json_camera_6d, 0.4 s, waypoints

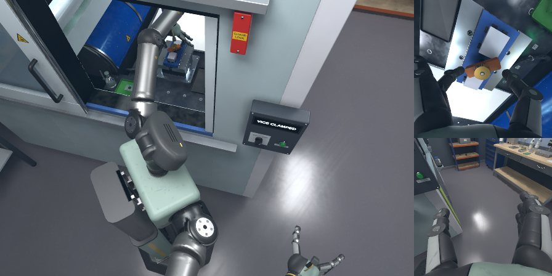R 362 355 927, 65 -43 63, 74 55 -39, 126, tips 0 -75 145, 23 74 147, 0 74 147, -23 74 147. L -186 -521 1576, -1 47 88, -99 11 -7, 71, tips 0 46 145, 23 -100 131, 0 -43 146, -23 -101 131. Base. Camera 1349, 0 -47 -88
{"right": {"position": [0.362, 0.355, 0.927], "rotation": [0.179, -0.715, -0.676, 0.738, 0.552, -0.388], "gripper": 0.126, "thumb": [0.000, -0.075, 0.145], "index": [0.023, 0.074, 0.147], "middle": [0.000, 0.074, 0.147], "ring": [-0.023, 0.074, 0.147]}, "left": {"position": [-0.186, -0.521, 1.576], "rotation": [0.127, 0.874, -0.469, -0.992, 0.107, -0.070], "gripper": 0.071, "thumb": [0.000, 0.046, 0.145], "index": [0.023, -0.100, 0.131], "middle": [0.000, -0.043, 0.146], "ring": [-0.023, -0.101, 0.131]}, "base": [0.000, 0.000, 0.000]}

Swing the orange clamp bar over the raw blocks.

{"right": {"position": [0.362, 0.355, 0.927], "rotation": [0.180, -0.715, -0.676, 0.738, 0.552, -0.387], "gripper": 0.126, "thumb": [0.000, -0.075, 0.145], "index": [0.023, 0.074, 0.147], "middle": [0.000, 0.074, 0.147], "ring": [-0.023, 0.074, 0.147]}, "left": {"position": [-0.185, -0.518, 1.582], "rotation": [-0.210, 0.860, -0.465, -0.978, -0.189, 0.091], "gripper": 0.056, "thumb": [0.000, 0.039, 0.145], "index": [0.023, -0.102, 0.130], "middle": [0.000, -0.029, 0.145], "ring": [-0.023, -0.102, 0.130]}, "base": [0.000, 0.000, 0.000]}
